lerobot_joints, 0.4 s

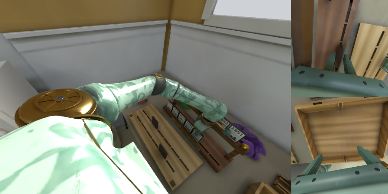R joints 101 80 -107 127 -126 96 18, 352 -355 981, 1 0 -100, 1 -100 0, 110. L joints 80 19 -98 72 105 -87 160, 524 106 857, 0 0 -100, -98 18 0, 26. Torso joints 364. Base. Camera 107 66 1406, 45 58 -68, 79 -61 0
{"right_j1.pos": 101.3, "right_j2.pos": 80.1, "right_j3.pos": -107.4, "right_j4.pos": 127.2, "right_j5.pos": -125.7, "right_j6.pos": 95.6, "right_j7.pos": 18.4, "right_grip.pos": 100, "left_j1.pos": 79.7, "left_j2.pos": 19.3, "left_j3.pos": -98.1, "left_j4.pos": 72.4, "left_j5.pos": 104.6, "left_j6.pos": -86.6, "left_j7.pos": 160.4, "left_grip.pos": 23, "t1.pos": 363.8, "forward.pos": 0.0, "left.pos": 0.0, "turn_left.pos": 0.0}

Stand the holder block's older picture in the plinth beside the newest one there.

{"right_j1.pos": 101.3, "right_j2.pos": 80.1, "right_j3.pos": -107.4, "right_j4.pos": 127.3, "right_j5.pos": -125.7, "right_j6.pos": 95.6, "right_j7.pos": 18.4, "right_grip.pos": 100, "left_j1.pos": 83.6, "left_j2.pos": 22.3, "left_j3.pos": -97.4, "left_j4.pos": 79.6, "left_j5.pos": 108.1, "left_j6.pos": -91.0, "left_j7.pos": 158.7, "left_grip.pos": 23, "t1.pos": 363.9, "forward.pos": 0.0, "left.pos": 0.0, "turn_left.pos": 0.0}
